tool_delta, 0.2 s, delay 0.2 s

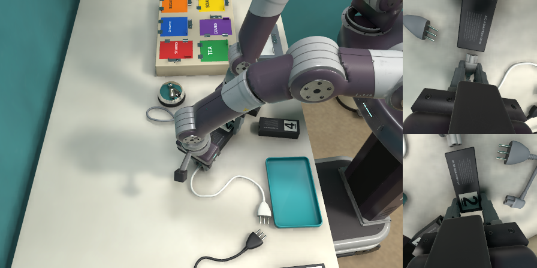R 67 818 573, -10 98 -14, -82 0 57, 46. L -5 828 458, 11 98 15, 82 0 -57, 23. Camera 1644, -1 83 55, 100 1 0

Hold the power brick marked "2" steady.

R500500501500500500490 L508501500500501499477
